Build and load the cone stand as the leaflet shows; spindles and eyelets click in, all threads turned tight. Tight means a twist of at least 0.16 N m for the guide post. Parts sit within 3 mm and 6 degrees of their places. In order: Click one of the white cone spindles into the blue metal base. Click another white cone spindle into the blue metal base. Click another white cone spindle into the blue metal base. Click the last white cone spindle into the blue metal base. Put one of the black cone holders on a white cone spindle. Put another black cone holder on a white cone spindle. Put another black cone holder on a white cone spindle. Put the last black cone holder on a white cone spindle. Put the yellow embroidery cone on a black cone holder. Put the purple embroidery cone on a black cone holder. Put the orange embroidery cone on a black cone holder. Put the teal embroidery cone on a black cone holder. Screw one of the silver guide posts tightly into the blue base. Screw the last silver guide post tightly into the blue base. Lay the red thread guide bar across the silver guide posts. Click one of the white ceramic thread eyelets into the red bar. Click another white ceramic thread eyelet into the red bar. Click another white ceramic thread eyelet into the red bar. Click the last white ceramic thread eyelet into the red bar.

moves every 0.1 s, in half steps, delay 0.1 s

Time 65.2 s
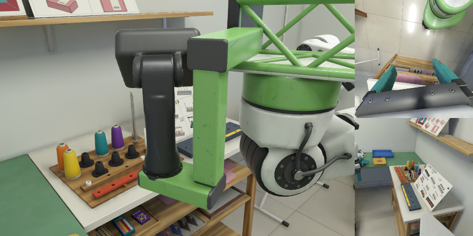C522 R602590451500600500452500413094e633543371

hold
R500496500
R500490500e500490500
R500478500e500478500
R500468500e500468500
R500460500e500462500
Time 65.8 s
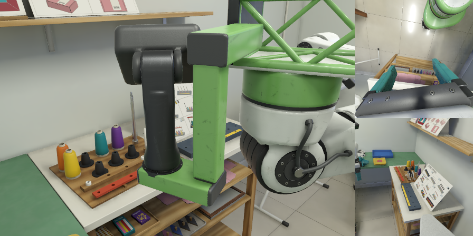C522 R602587451500600500451500413094e633539371

R500450500e500456500
R500444500e500450500
R500448500e500450500
R500454500e500452500
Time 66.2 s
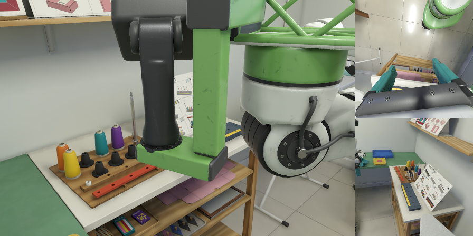C522 R602578451500600500451500413094e633532372

R500454500e500454500
R500452500e500454500
R500452500e500454500
R500454500e500454500
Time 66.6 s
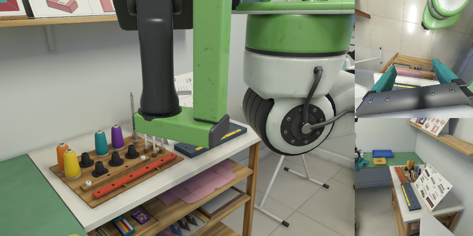C522 R602567451500600500451500413094e633519372

R500458500e500456500
R500456500e500456500
R500454500e500456500
R500456500e500456500
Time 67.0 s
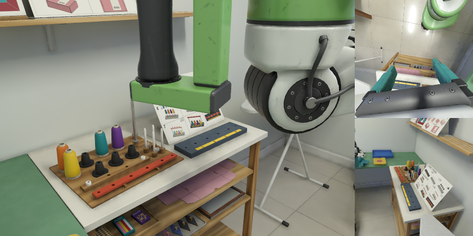C522 R602557451500600500451500413094e633510372

R500458500e500458500
R500458498e500458500
R500458498e500458500
R500458500e500458500
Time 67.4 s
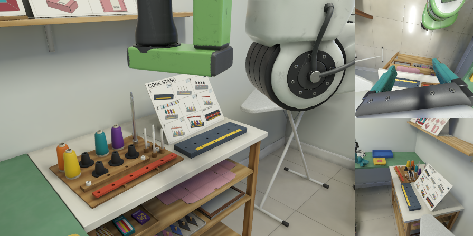C522 R602548451500600500452500413094e633501371

R500458500e500458500
R500456500e500458500
R500458500e500458500
R500460500e500460500
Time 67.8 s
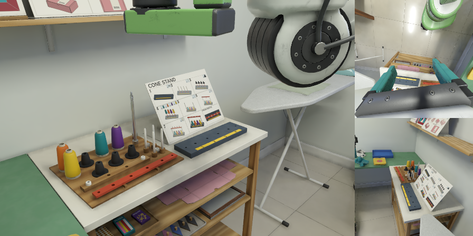C522 R602540451500600500451500413094e633493371

R500466500e500462500
R500476500e502470500
R500488500
hold
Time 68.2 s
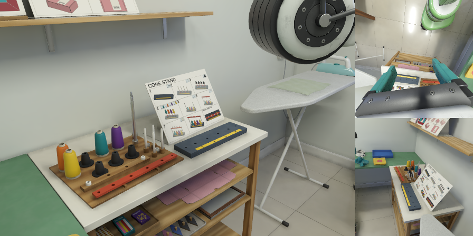C522 R602533451500600500452500413094e633486371

hold
hold
hold
hold
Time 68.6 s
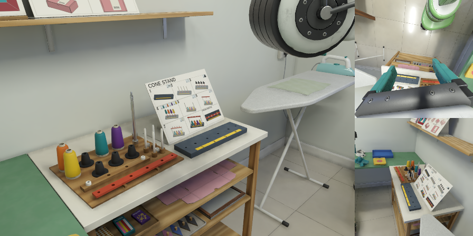C522 R602534451500600500451500413094e633487371

B502497501
B507489502
B514478504
B521468506
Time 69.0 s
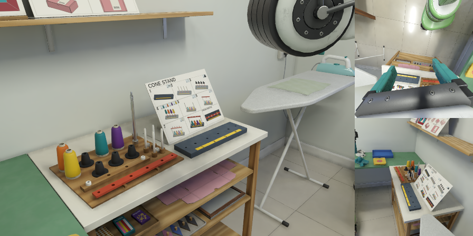C522 R601533454500600500452500412094e633487374

B527460507
B531454508
B534450509
B535448509
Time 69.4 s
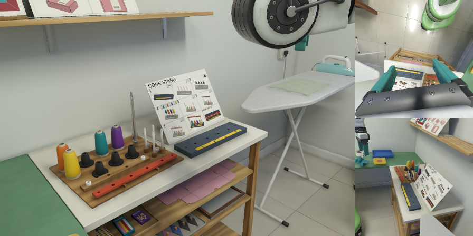C522 R595533479500600500454500411094e629487401

B534449509
B531453509
B527459508
B522467506
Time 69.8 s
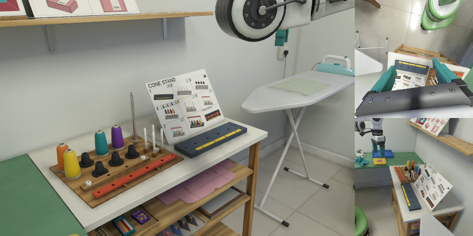C522 R589534504500600500457500410094e624487426

B516476504
B509487502
hold
hold
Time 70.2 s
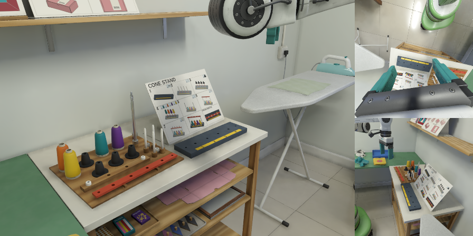C522 R587534512500600500457500410094e623487434

hold
hold
hold
hold
R482512502500502500460
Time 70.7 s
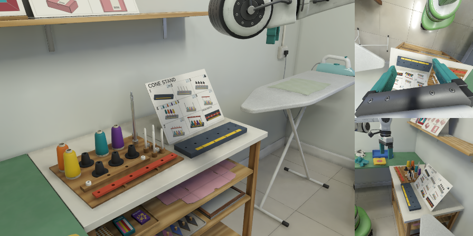C522 R587533511500600500457500410094e623487434

R460526505500504500460
R434542507500514500460
R420552505500524500460
R410560505500530500460e485514552
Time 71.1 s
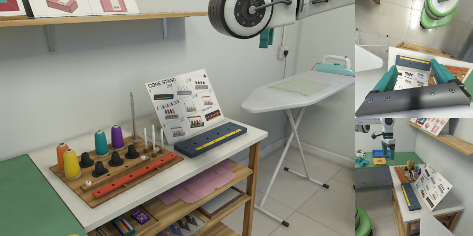C522 R579538512500600500453500412083e622489438

R406564503500532500460e485516552
R406564503500532500461e479520560
R408564503500532500500
R410564505500534500500
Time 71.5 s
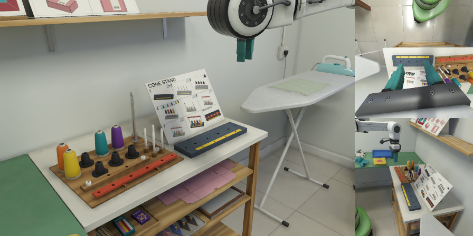C522 R558553513501600500433500426042e617494453

R410566505502534502500
R412568505502534502500
R412568503500532500500
R412568503500532500500
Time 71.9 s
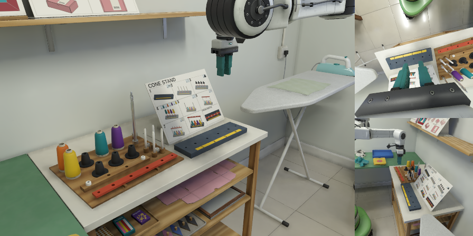C522 R539567514500600500417500444026e609503467

R412570503500534500500e445550565
R410570503500534500500e443550561
R410568503502534500500e437556557
R410564501502532502500e437558549
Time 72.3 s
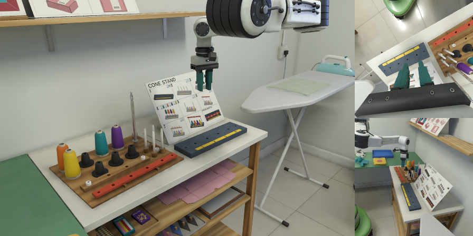C522 R523580514501600499407500463026e600511477

R410564499502532502500e429556547
R408564497500532500500
R408562497500534500500
R410558497500532500500
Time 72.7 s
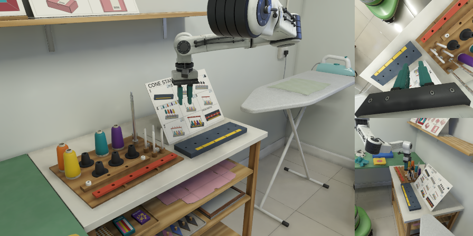C522 R504594514500600500401500485026e585523487

R416556497502528502500
R430550497502518502500
R446540497500510500500
R464526499500504500500
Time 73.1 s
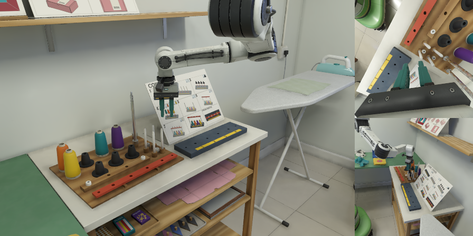C522 R487606513500600500400500505026e570534492

R478516500
R490506500
R496504500e496494504
R498502500e500494502
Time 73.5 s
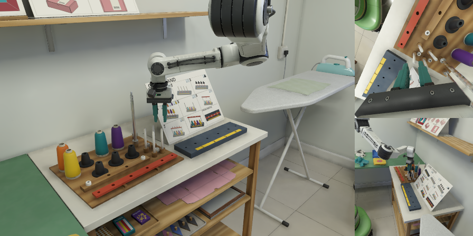C522 R482610513500600500400500506026e564537493

hold
hold
hold
hold
R502516504
